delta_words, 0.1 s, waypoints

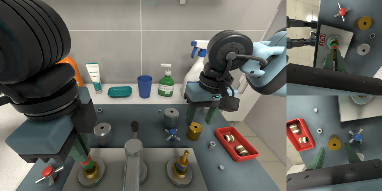R 171 272 253, 0 100 0, -100 0 -9, 54. L -122 228 127, 0 100 0, -1 0 100, 7. Base. Camera 360, 0 58 82, 100 0 0

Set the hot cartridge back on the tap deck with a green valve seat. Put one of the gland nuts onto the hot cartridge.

R left 1 away 1 tipaway 0 L down 8 tipaway 0 close 7 B499500500
